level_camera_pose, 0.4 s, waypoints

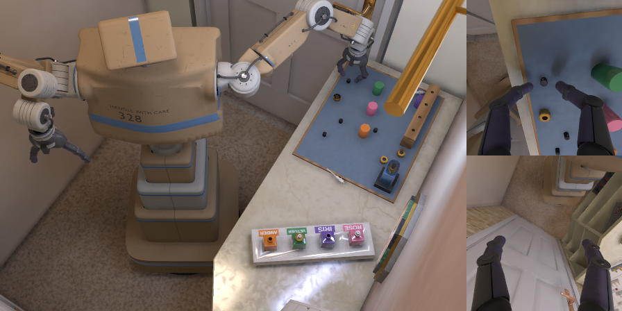R -507 1361 725, 0 100 0, 100 0 -1, 126, tips 0 -74 146, 0 74 147. L 395 1689 1233, 0 100 0, 84 0 -54, 37, tips 0 27 146, 0 -26 146. Base. Camera 2571, -2 88 47, 100 2 0
R373840431500600500600500499126t500500500i500500500 L599922558500600500584500446037t500500500i500500500 B500500500

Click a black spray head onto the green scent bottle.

L599924558500600500584500446027t500495500i500505500
